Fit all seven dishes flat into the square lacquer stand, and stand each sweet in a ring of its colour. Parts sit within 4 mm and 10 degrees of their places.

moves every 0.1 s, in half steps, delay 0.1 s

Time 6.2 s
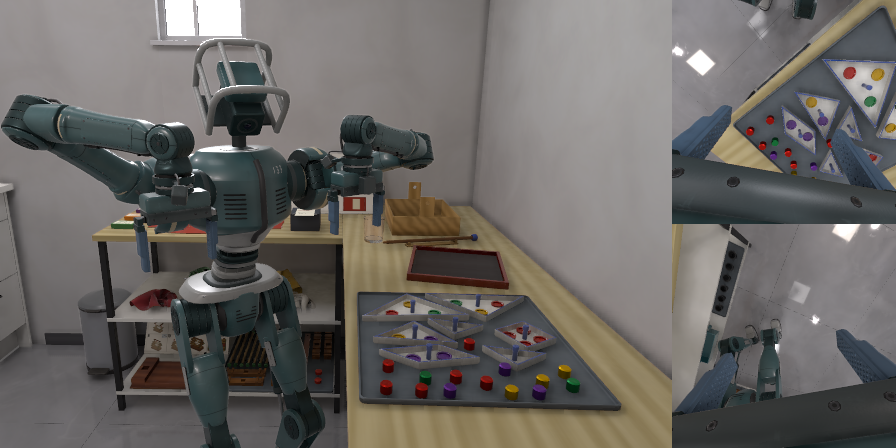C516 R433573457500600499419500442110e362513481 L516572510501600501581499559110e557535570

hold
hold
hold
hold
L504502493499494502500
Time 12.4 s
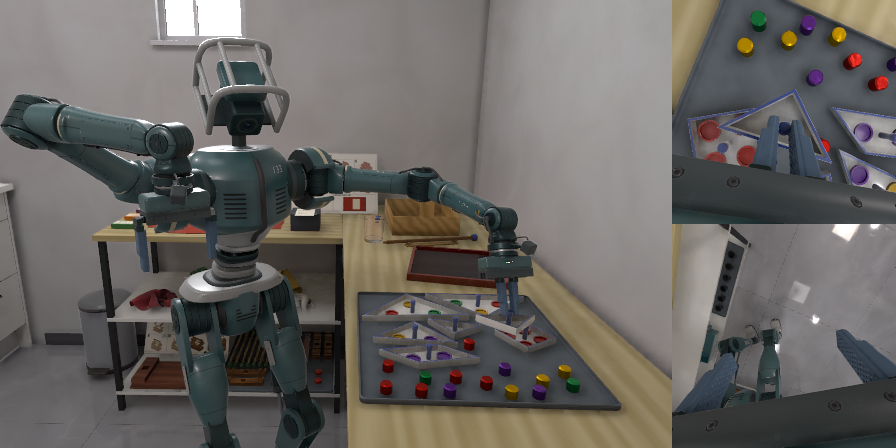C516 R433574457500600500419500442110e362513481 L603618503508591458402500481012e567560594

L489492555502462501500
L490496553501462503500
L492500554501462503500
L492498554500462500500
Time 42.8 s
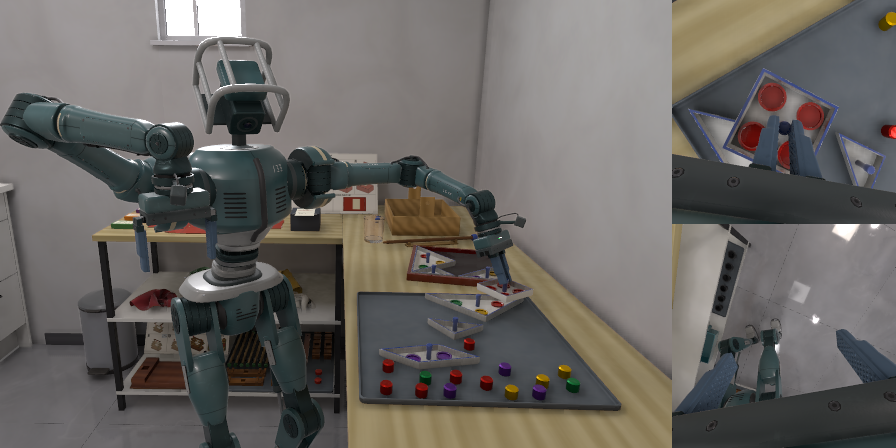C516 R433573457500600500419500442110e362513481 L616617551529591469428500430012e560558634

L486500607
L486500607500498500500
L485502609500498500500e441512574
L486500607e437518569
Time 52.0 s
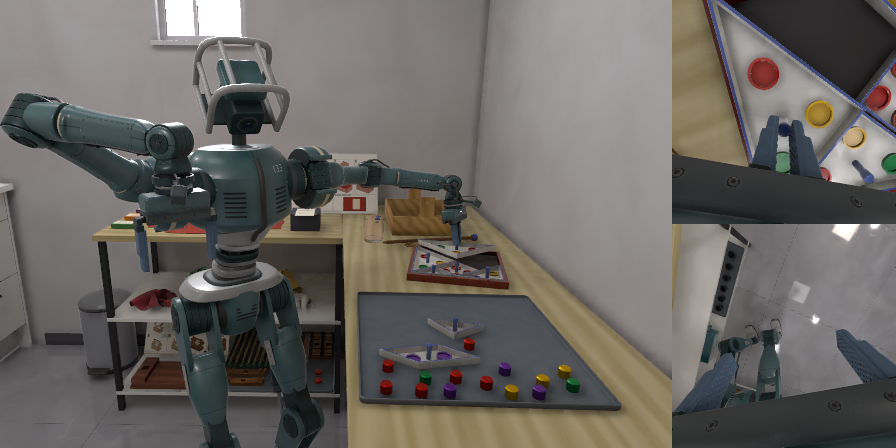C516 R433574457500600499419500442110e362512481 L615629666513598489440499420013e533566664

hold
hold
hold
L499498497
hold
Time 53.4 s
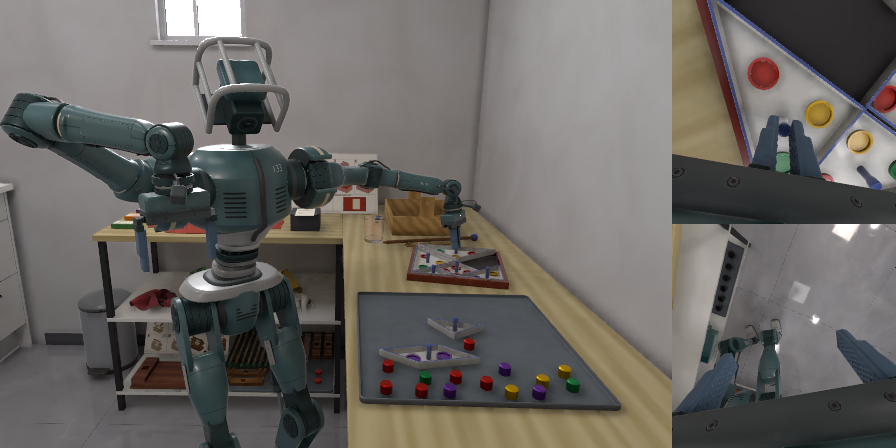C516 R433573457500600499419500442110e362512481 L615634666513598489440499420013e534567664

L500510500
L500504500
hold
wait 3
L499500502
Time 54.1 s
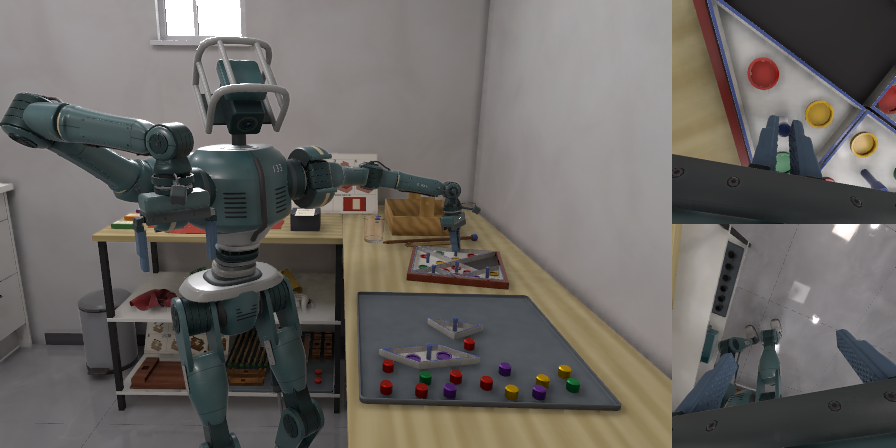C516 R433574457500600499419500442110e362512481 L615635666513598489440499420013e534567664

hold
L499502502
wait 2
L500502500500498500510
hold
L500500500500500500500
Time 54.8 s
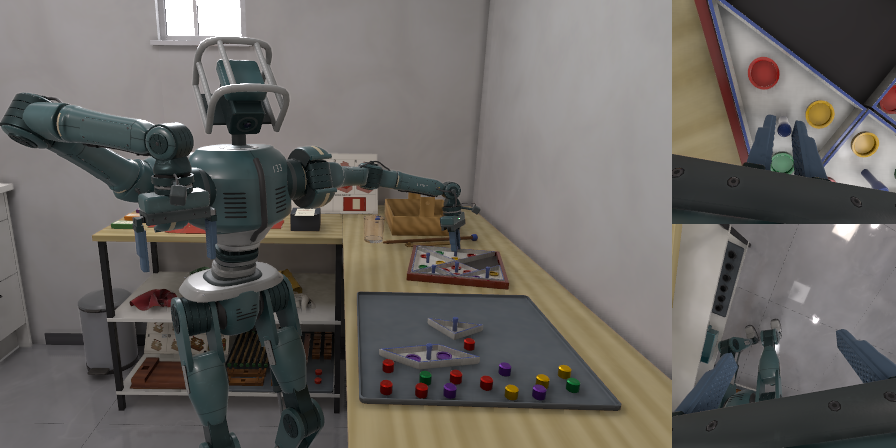C516 R433574457500600499419500442110e362512481 L615635666513598489441499419023e534567664

hold
L500486500
L499464497e497498505
L491450473
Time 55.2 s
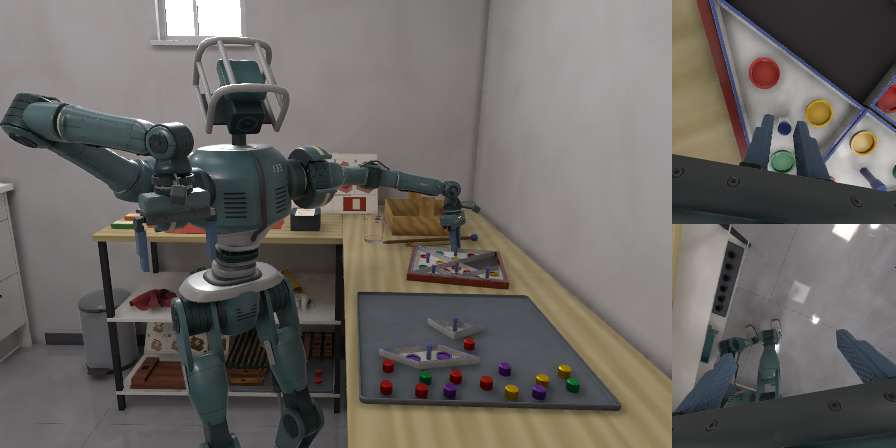C516 R433574457500600499419500442110e362513481 L615632666513598489441499419023e533567665

L479450437498500499500
L471462408497500498500
L467480396497500498500e473498516
L466492390497500498509e482504510
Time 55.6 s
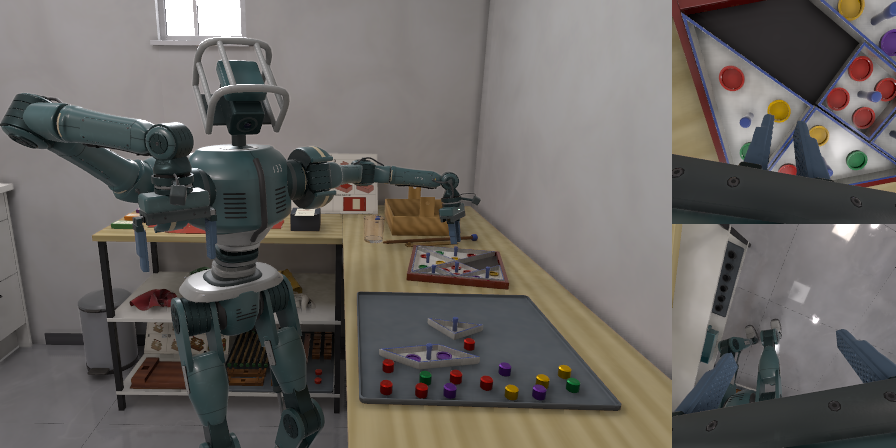C516 R433574457500600499419500442110e362513481 L609624650515598488441499419023e527565669

L466498390497500498500e490502505
L466500390497500498500e500500500
L465500392e508502495
L464500389497500498500
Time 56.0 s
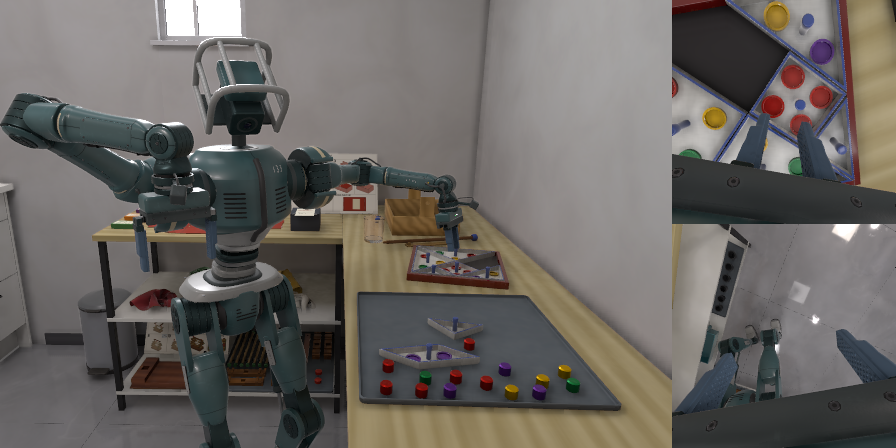C516 R433573457500600499419500442110e362513481 L602623627517598487441499419032e526566669

L464500389
L465500392497500498500
L465500392e535498479
L465500392497502498500
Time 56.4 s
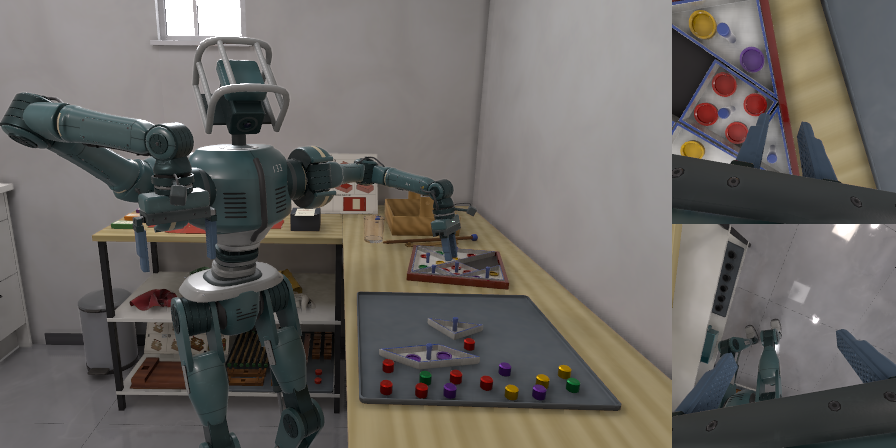C516 R433574457500600500419500442110e362513481 L594623603519597486441500419032e532564665

L465500392
L465500392498500499500
L465500392499500497500
L465500392497500498500
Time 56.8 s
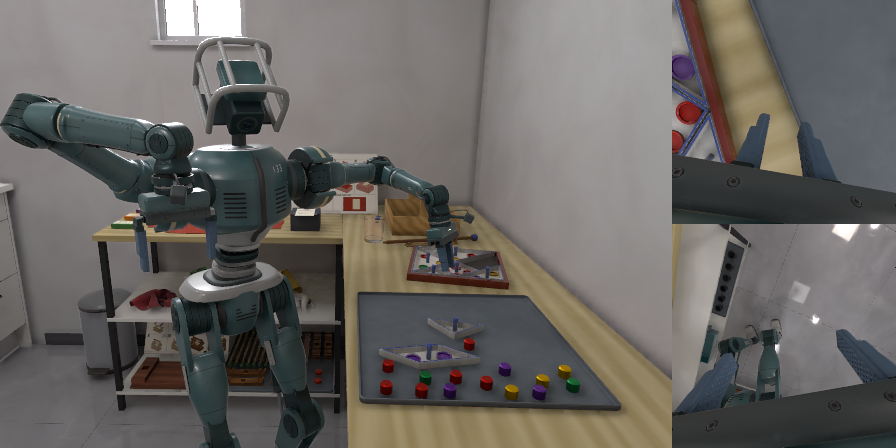C516 R433573457500600499419500442110e362513481 L586623577521597485441501420032e544562656

L465500392497500498500
L465500392
L464500394498500499500
L465498395497500498500
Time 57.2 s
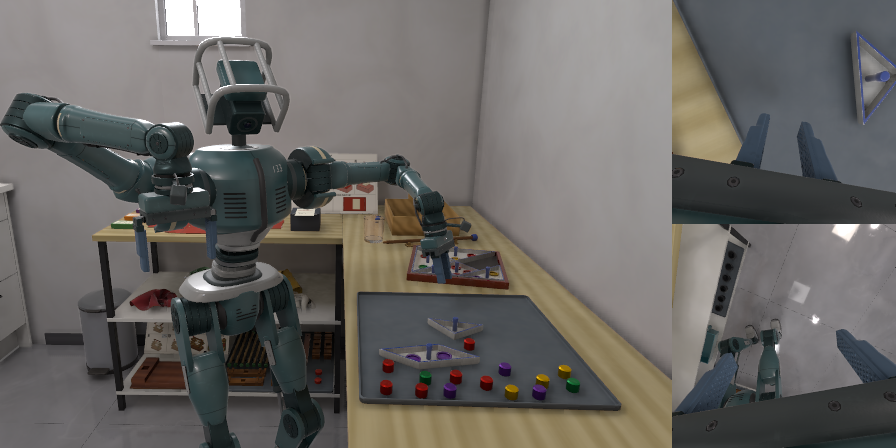C516 R433574457500600499419500442110e362513481 L579623555523596484441500419032e557559640

L465498392497500498500e545484400
L465500392498500496500e540482393
L466500393e532482387
L466500393
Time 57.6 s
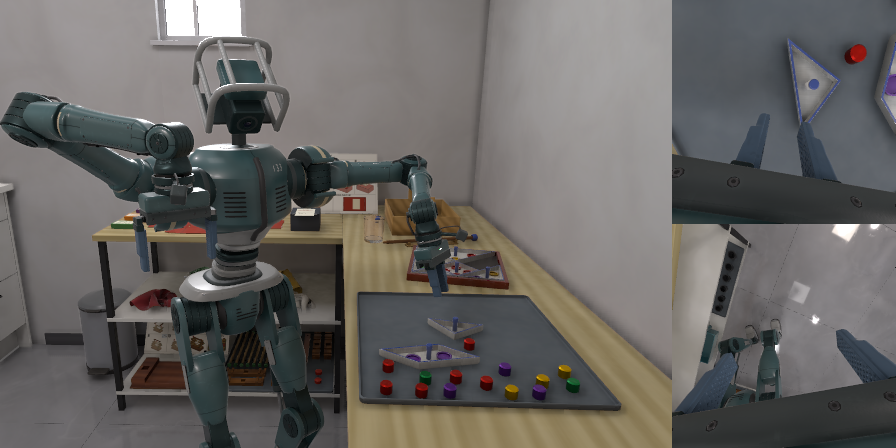C516 R433574457500600499419500442110e362513481 L572623534525595483441501419032e566555617

L466498393497500498500
L464500394
L464500394498502496500
L466506393
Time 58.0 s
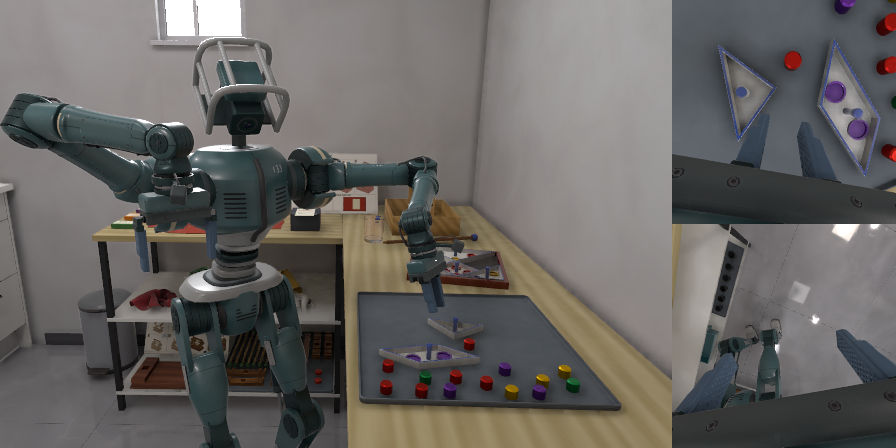C516 R433573457500600499419500442110e362513481 L565623512526595482441501419032e567555593

L466512393497500498500e478500389
L471522412e477508409
L480530442e482518439
L491530470498500499500e489518469
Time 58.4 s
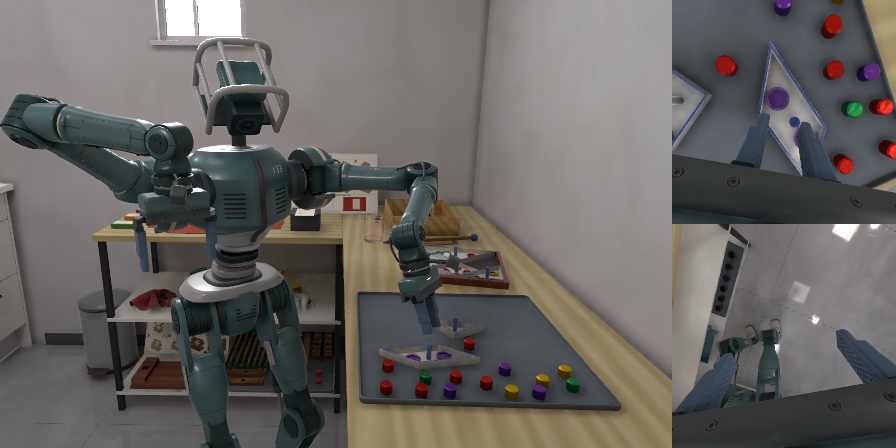C516 R433573457500600499419500442110e362512481 L558628492527594481441501419032e563557574

Le496510488
hold
hold
hold
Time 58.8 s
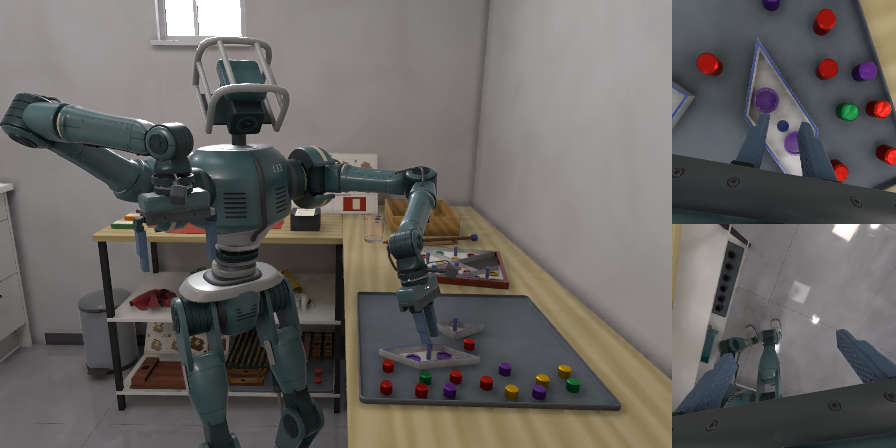C516 R433573457500600499419500442110e362512481 L558629492528594480441501419032e562558572

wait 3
L503500499
hold
L500500500
hold
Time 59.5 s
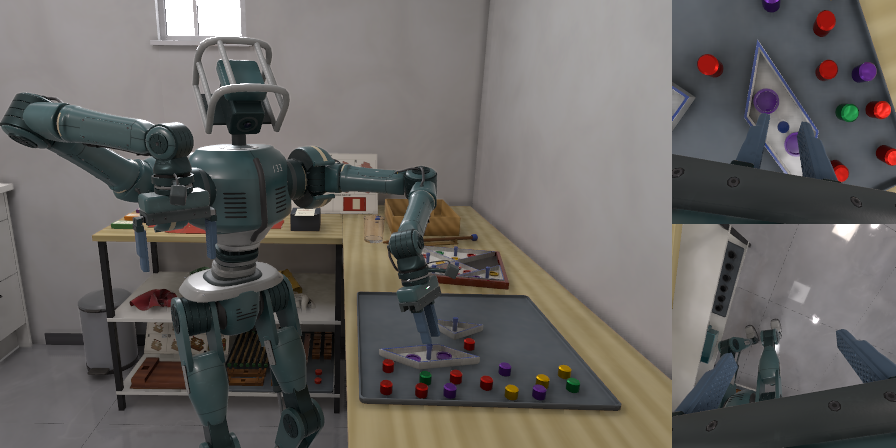C516 R433574457500600499419500442110e362512481 L559629492528594480441500419032e562558573

L500502500
L498508499
L497516501
L497522501
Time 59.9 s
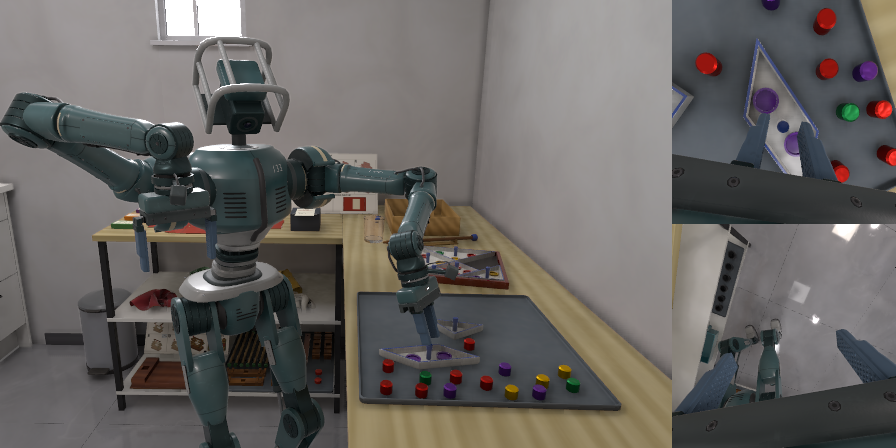C516 R433574457500600499419500442110e362512481 L558631492528594480441500419032e562559572

L500524500501500498490
L500520500
L500512500
hold
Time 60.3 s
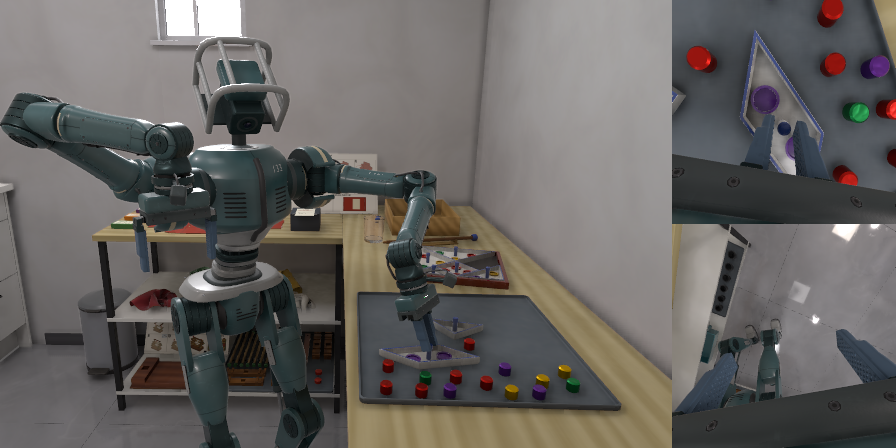C516 R433574457500600499419500442110e362512481 L558635492528594481441501419022e562561571

hold
L500500500500500500478
hold
L500502500
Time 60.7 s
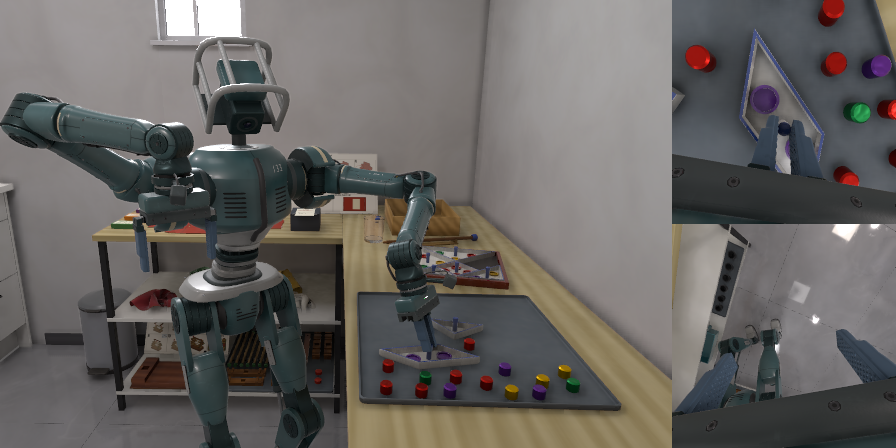C516 R433574457500600499419500442110e362512481 L558635492529594481441501419013e562561571

hold
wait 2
L502478501
L504452505
L514426523499496502500
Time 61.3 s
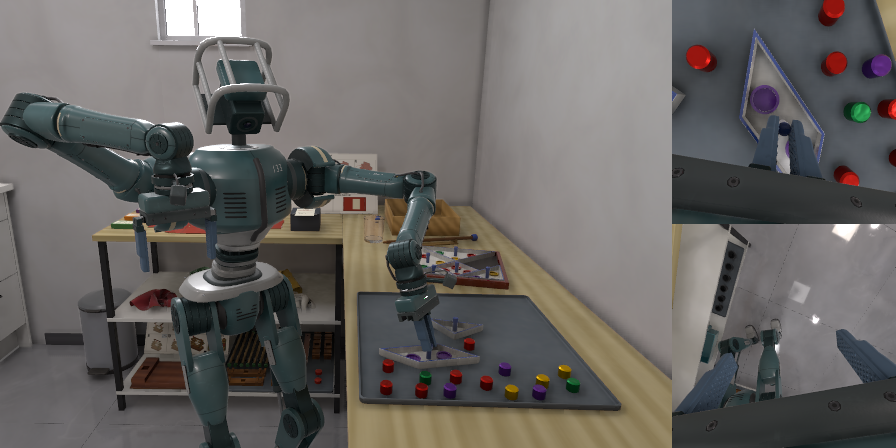C516 R433574457500600500419500442110e362513481 L558632492528594481441501419013e562559573

L525422547500490500500e516454553
L539438572500484500500
L546462588500480500500
L550482596500478500500
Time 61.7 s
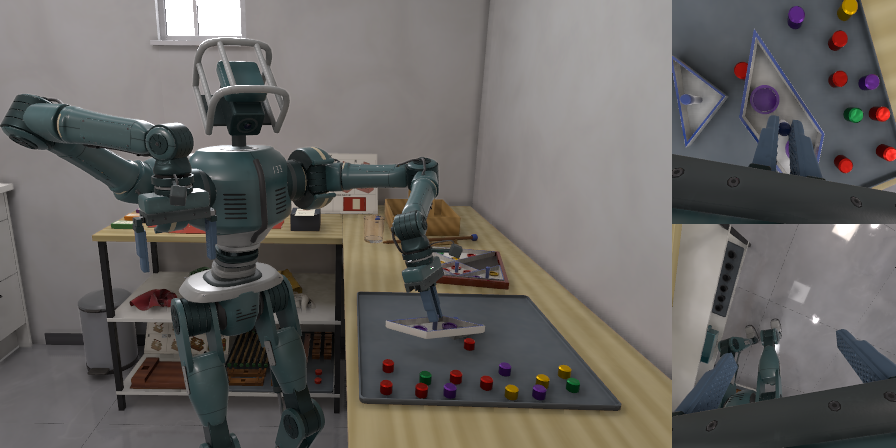C516 R433574457500600500419500442110e362513481 L564618503530594483448501415013e566552587

L552494597502478501500
L551500599502478501500
L551500599500478500500
L551500599500478500500e492504594
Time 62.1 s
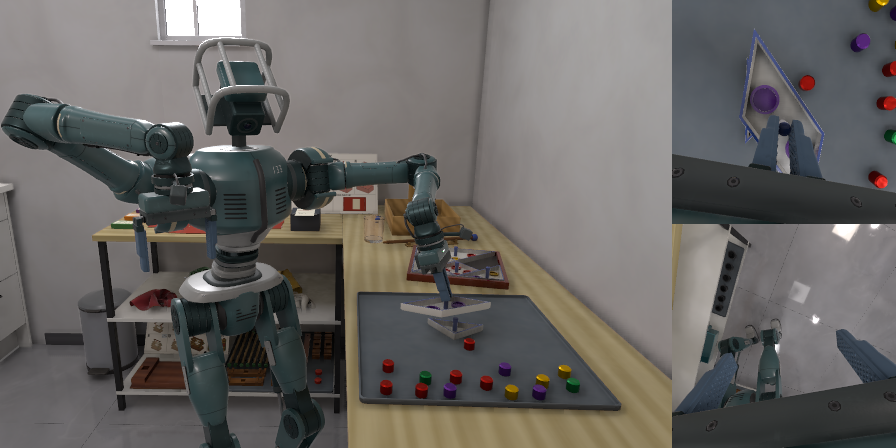C516 R433574457500600500419500442110e362513481 L575617524532594488462500407013e567553608

L552500600500478500500e486506588
L552500600500480500500e480510587
L551502599503478499500
L552500597503478499500
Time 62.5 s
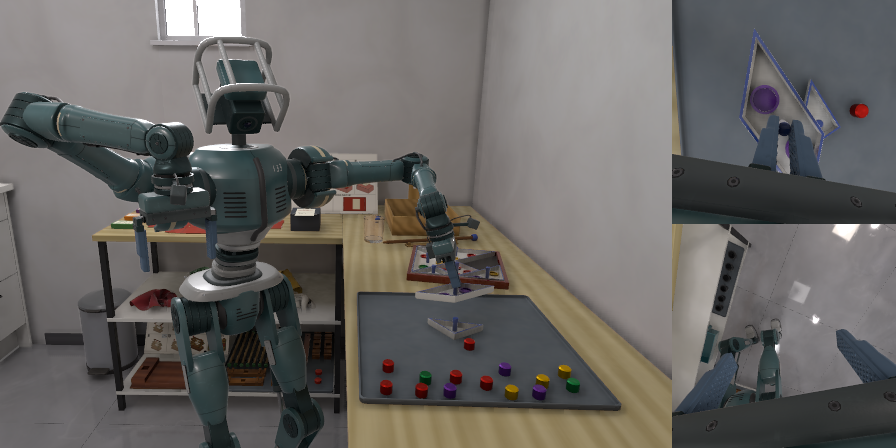C516 R433574457500600500419500442110e362513481 L586617546533594492477500403013e563555626

L552498597500478500500
L552500600500478500500
L551500599500478500500
L552500597500478500500
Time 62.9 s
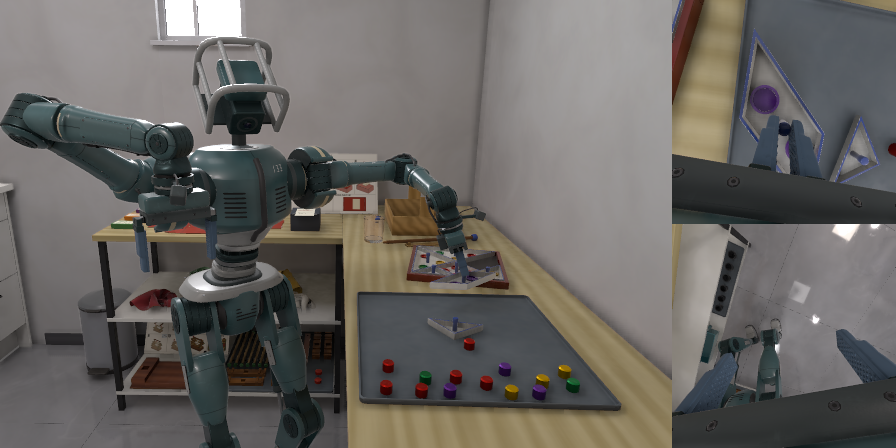C516 R433573457500600500419500442110e362513481 L597617567534594498493500400013e556558641

L552500597500480500500
L552500600501480498500
L552500600501478498500e467514536
L551500599501478498500e473516530
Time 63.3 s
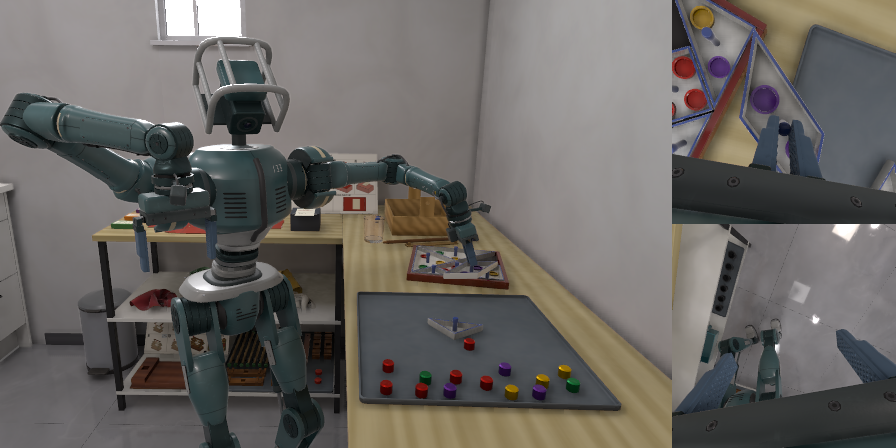C516 R433574457500600500419500442110e362513481 L609617591533594504511500401013e549561651

L552498597500478500500e478512524
L551498599502478501500e485506516
L551500599500478500500e487504513
L552500600501478498500e493506507
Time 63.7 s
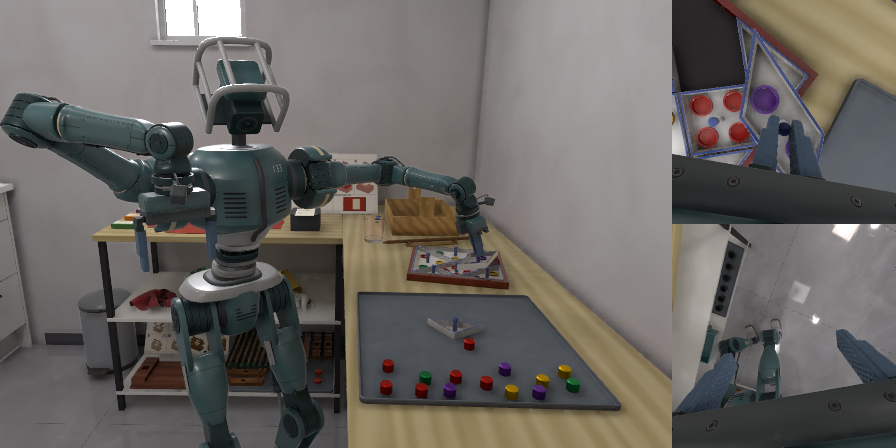C516 R433573457500600499419500442110e362513481 L619617609532594509525501403013e545563655

L552500600501480498500
L551502599503480499500
L551506599503478499500
L549522593501480498500
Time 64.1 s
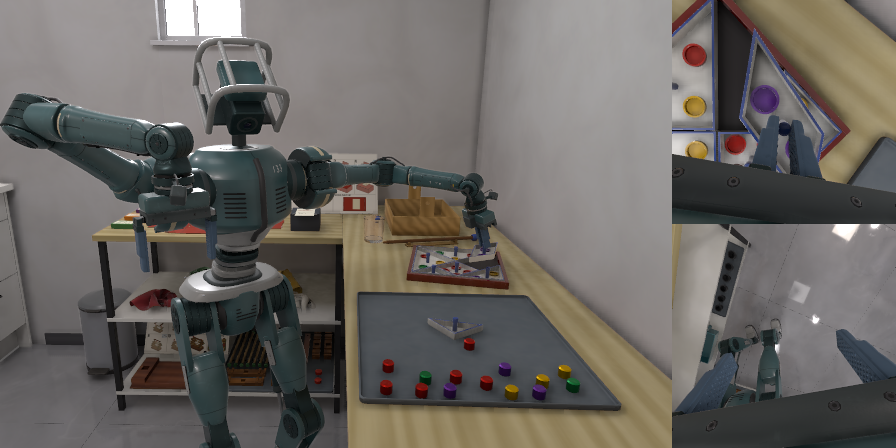C516 R433573457500600500419500442110e362513481 L630618630530594514540501408013e546562655

L544538583500482500500
L530546557500488500500
L516544527501494498500
L505528508
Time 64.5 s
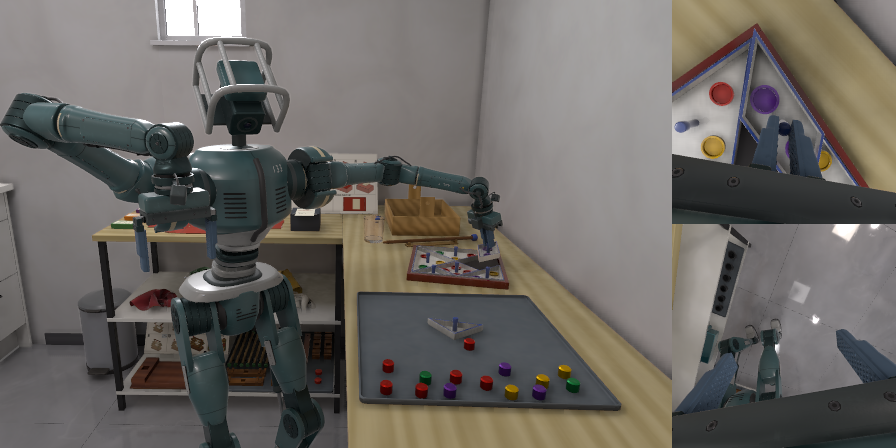C516 R433573457500600499419500442110e362513481 L638626646528594517550500413013e549561650

hold
hold
hold
L501506498
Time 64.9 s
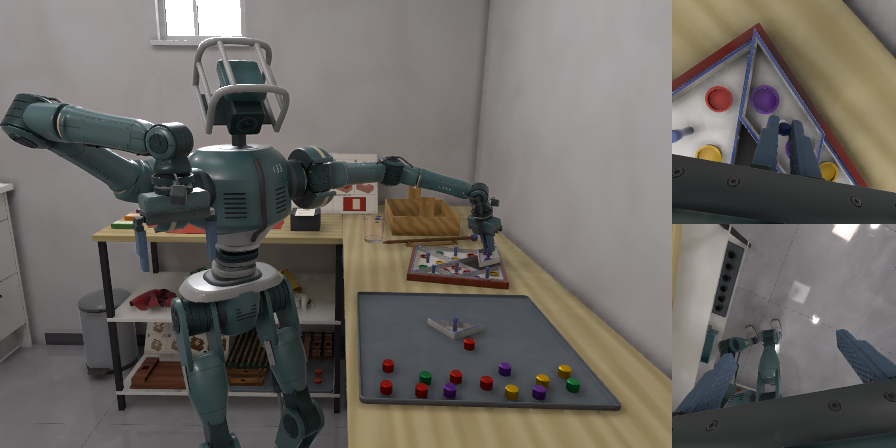C516 R433573457500600499419500442110e362513481 L638628646529594517550501414013e550561650

L501512498
L501516498
L500516500
L499518502
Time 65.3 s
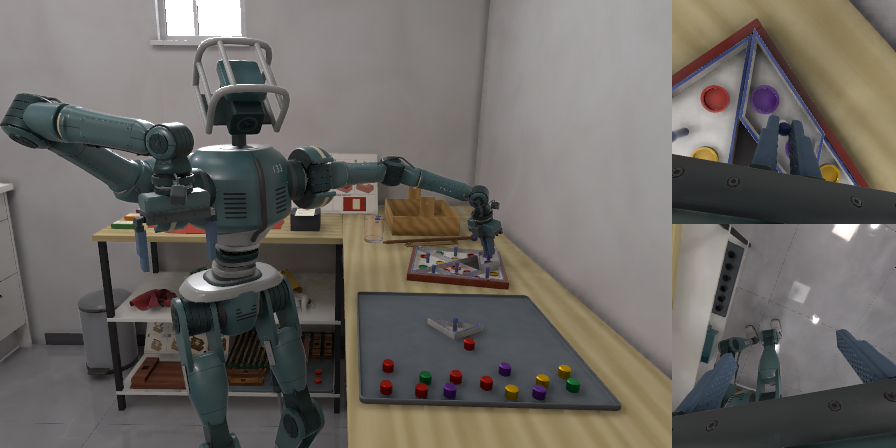C516 R433573457500600499419500442110e362513481 L638632646529594517550501414013e551561649

L499516502
L502512501
L502510501
hold
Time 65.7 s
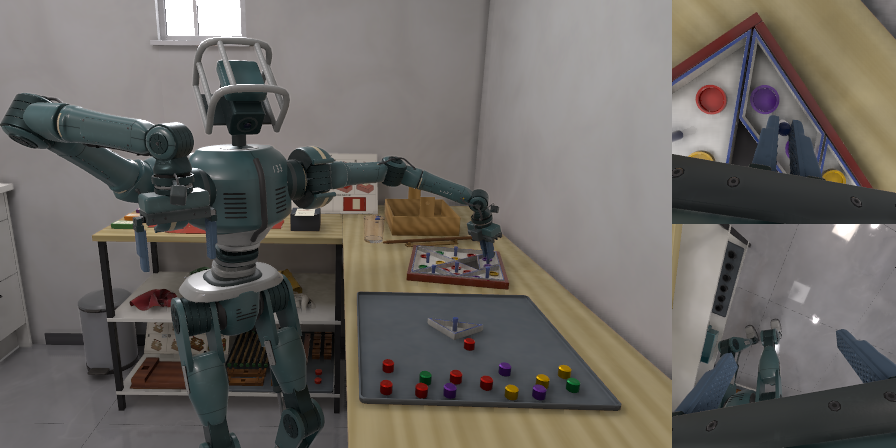C516 R433573457500600499419500442110e362513481 L638634646529594517550501414013e551561648

hold
hold
L500502500500500500511
hold
hold
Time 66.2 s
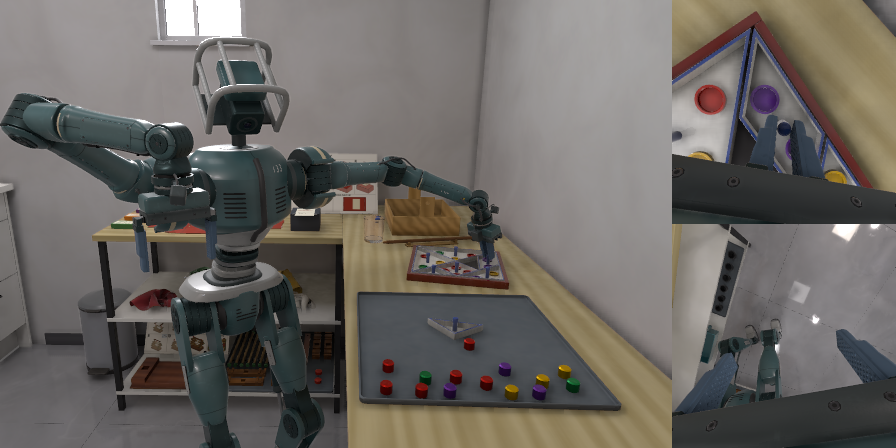C516 R433574457500600499419500442110e362513481 L638635646529594517550501414024e551561648

hold
L499488497
L499464494
L488452474499498502500
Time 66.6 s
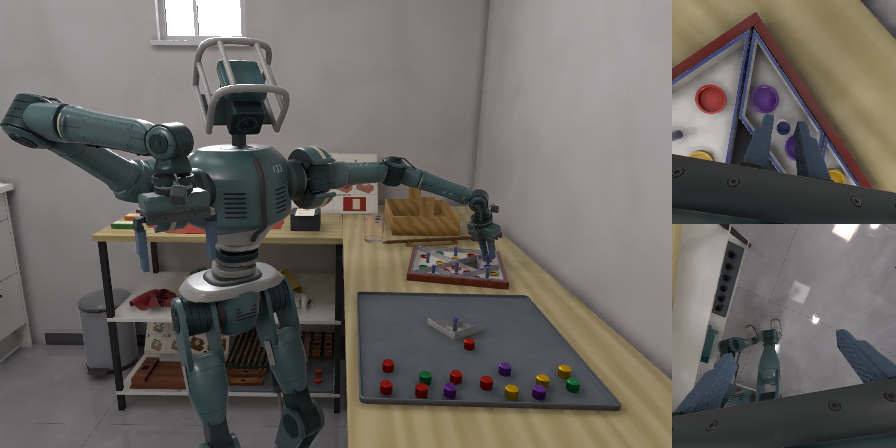C516 R433574457500600499419500442110e362513481 L638631645529594517550501414024e551561649

L471452441498498503500
L460464415497498505500e488506511
L455480403497496505500e499506502
L453494399497496505509e507502493
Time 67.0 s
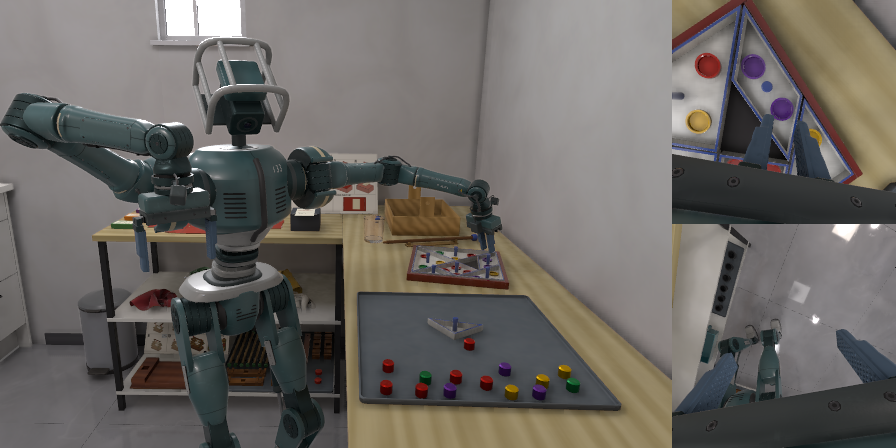C516 R433573457500600499419500442110e362513481 L631624630526595516552500415024e548562651

L450500397497496508500
L450500397496496507500
L451500398496496507500
L450500399496498507500
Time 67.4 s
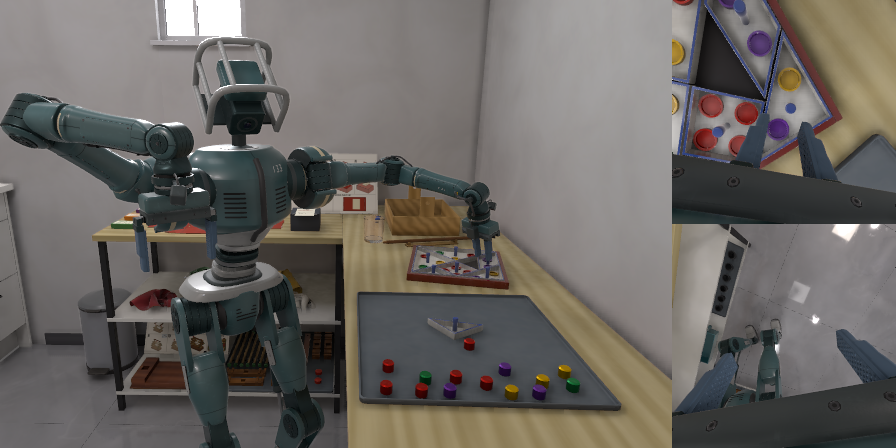C516 R433573457500600499419500442110e362513481 L620623608521596515555501416033e551560648

L450500399496498507500
L451500398497496505500
L451500398497496505500
L451500398494496506500
